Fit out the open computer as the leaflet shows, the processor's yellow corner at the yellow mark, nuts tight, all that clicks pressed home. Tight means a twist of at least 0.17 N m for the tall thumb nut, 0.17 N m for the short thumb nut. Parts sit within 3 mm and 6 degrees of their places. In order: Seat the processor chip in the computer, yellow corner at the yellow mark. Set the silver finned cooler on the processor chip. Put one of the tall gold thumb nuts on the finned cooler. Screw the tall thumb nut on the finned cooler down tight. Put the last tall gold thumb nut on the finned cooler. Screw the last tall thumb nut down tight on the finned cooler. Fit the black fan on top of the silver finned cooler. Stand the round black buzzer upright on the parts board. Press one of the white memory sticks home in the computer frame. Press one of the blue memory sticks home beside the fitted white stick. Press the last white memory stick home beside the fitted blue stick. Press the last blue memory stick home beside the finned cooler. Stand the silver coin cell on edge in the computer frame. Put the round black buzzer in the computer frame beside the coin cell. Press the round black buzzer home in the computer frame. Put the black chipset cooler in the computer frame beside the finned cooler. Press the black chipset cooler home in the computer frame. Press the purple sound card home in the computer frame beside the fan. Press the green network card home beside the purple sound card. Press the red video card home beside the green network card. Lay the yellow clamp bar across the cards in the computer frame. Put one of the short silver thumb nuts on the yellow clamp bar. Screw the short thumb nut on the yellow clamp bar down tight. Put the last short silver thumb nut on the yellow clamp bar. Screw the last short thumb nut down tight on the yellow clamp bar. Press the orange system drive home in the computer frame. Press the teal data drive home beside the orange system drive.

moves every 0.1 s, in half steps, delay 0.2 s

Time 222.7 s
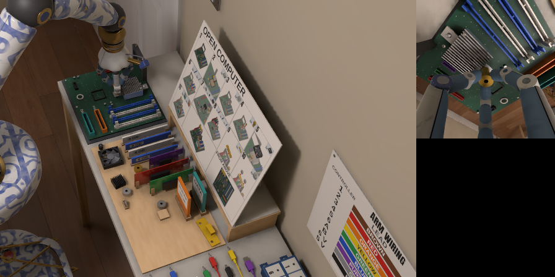C552 R457862579501600498423500437016t500485645i514508646m486508645e420747529

R502502499500602500500
R500500500500614500500t500530479
R500500500500616500500
R500500500500616500500e471502525
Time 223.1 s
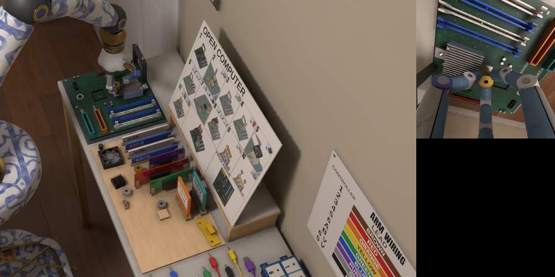C552 R458862578500600499400500494015t500485645i514507645m487508645e417747531

R500500500500616500500
R500500500500616500500
R500502500500614500500
R500502500500614500500e473506526
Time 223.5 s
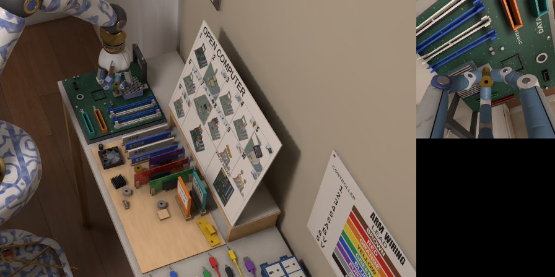C552 R457862578500600499431501572015t500485645i514508645m487508645e411747536

R500500500500616500500
R500500500500616500500
R502502499500616500500
R503502500500614500500
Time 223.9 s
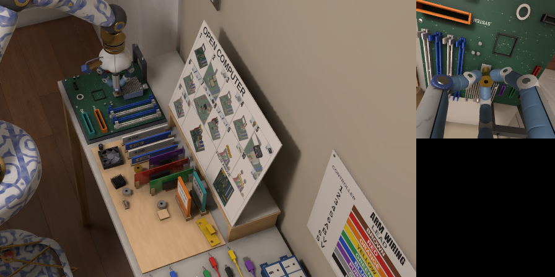C552 R457862578500600499509501600015t500485645i514508645m486507645e406748541

R503502500500614500500e470514529
R503502500500616500500
R503502500499616498500
R502502499499616498500
